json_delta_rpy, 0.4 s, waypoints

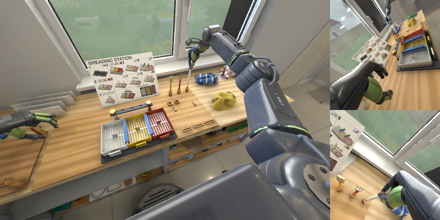R 684 -425 1026, 0 0 -100, 100 -7 0, 0, tips 15 35 124, 16 54 126, 6 44 67, -10 40 59, -21 40 53. L 481 337 980, 14 -20 -97, -56 79 -25, 41, tips 15 -19 124, 24 -75 125, 6 -75 125, -10 -40 66, -21 -39 59. Base. Camera 97 -27 1370, 62 -23 -75, -35 -94 0

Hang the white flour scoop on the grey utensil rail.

{"right": {"position": {"x": -57.4, "y": 60.2, "z": 55.2}, "rotation": {"roll": 0.0, "pitch": 0.1, "yaw": 0.2}, "thumb": {"thumb_x": 1.0, "thumb_y": 9.1, "thumb_z": -2.7}, "index": {"index_x": 1.3, "index_y": -8.6, "index_z": -3.1}, "middle": {"middle_x": 0.0, "middle_y": 0.0, "middle_z": -4.0}, "ring": {"ring_x": 0.0, "ring_y": 1.7, "ring_z": -3.6}, "little": {"little_x": 0.2, "little_y": 0.6, "little_z": -1.9}}, "left": {"position": {"x": -1.0, "y": -0.2, "z": 0.6}, "thumb": {"thumb_x": 0.1, "thumb_y": 0.2, "thumb_z": 0.0}, "ring": {"ring_x": -0.1, "ring_y": -0.1, "ring_z": -0.6}, "little": {"little_x": 0.7, "little_y": 0.0, "little_z": -0.5}}}
